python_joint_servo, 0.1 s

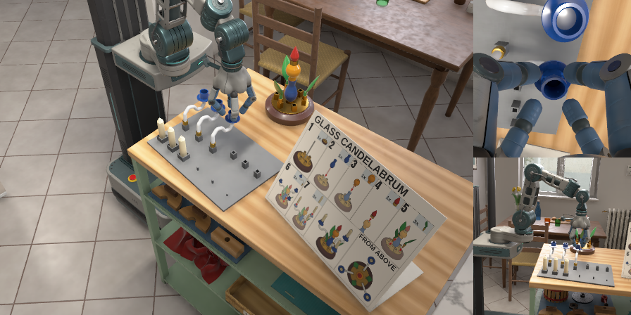R joints 22 -13 4 114 0 62 -59, 533 -113 132, 0 0 -100, 65 76 0, 40, tips 0 -30 157, 30 0 158, 0 30 158, -30 0 157. Torso joints 587. Base. Camera 1267 -898 1042, -47 51 -72, 74 67 0
arm.servo_j([0.384, -0.226, 0.073, 1.991, 0.000, 1.082, -1.022])
arm.gripper.move(0.040)
arm.move_thumb(0.000, -0.030, 0.157)
arm.move_index(0.030, 0.000, 0.158)
arm.move_middle(0.000, 0.030, 0.158)
arm.move_ring(-0.030, 0.000, 0.157)
torso.move(0.587)
base.move(0.000, 0.000, 0.000)

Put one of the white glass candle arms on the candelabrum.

arm.servo_j([0.387, -0.228, 0.088, 2.021, 0.000, 1.036, -1.024])
